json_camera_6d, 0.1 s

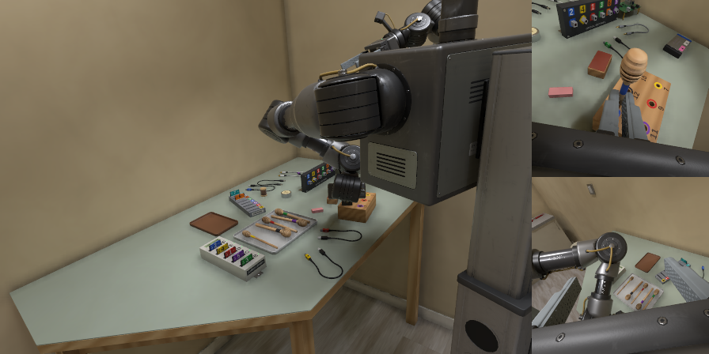R 255 -332 942, -88 47 4, -11 -29 95, 110. L 272 55 1079, 23 12 97, 97 -4 -23, 6. Base. Camera 543, -11 -93 -34
{"right": {"position": [0.255, -0.332, 0.942], "rotation": [-0.456, -0.837, -0.302, -0.106, -0.285, 0.953], "gripper": 0.110}, "left": {"position": [0.272, 0.055, 1.079], "rotation": [-0.013, -0.992, 0.125, 0.972, -0.041, -0.230], "gripper": 0.006}, "base": [0.000, 0.000, 0.000]}

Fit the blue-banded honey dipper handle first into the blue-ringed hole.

{"right": {"position": [0.255, -0.333, 0.942], "rotation": [-0.456, -0.837, -0.301, -0.106, -0.285, 0.953], "gripper": 0.110}, "left": {"position": [0.272, 0.056, 1.080], "rotation": [-0.011, -0.992, 0.129, 0.972, -0.040, -0.230], "gripper": 0.001}, "base": [0.000, 0.000, 0.000]}
